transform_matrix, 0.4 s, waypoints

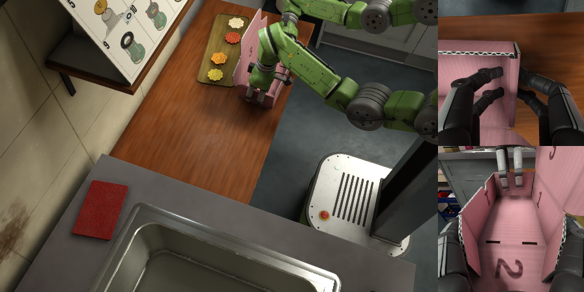R 514 -85 850, -1 95 -31, 100 2 0, 125, tips 19 -71 148, 18 70 146, -18 67 146, -18 -66 146. L 519 93 855, 9 -1 -100, 4 100 0, 14, tips 18 12 144, 18 -18 144, -18 -17 144, -18 12 144. Base. Camera 342 874 1831, 19 -49 -85, -93 -37 0
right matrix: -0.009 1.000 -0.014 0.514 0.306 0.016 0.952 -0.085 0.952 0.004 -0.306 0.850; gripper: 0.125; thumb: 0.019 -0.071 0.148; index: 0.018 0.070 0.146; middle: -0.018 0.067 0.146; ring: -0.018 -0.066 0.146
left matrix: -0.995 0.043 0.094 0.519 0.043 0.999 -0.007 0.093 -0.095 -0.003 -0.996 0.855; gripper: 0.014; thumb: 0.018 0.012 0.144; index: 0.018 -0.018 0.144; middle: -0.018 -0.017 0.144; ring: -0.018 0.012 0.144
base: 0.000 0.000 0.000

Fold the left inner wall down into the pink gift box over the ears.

right matrix: -0.008 1.000 -0.014 0.515 0.310 0.016 0.951 -0.086 0.951 0.003 -0.310 0.850; gripper: 0.110; thumb: 0.019 -0.069 0.148; index: 0.018 0.066 0.147; middle: -0.018 0.062 0.147; ring: -0.018 -0.061 0.148
left matrix: -0.995 0.043 0.090 0.519 0.044 0.999 0.001 0.095 -0.090 0.005 -0.996 0.852; gripper: 0.000; thumb: 0.018 0.001 0.139; index: 0.018 0.001 0.137; middle: -0.018 0.002 0.137; ring: -0.018 -0.007 0.135
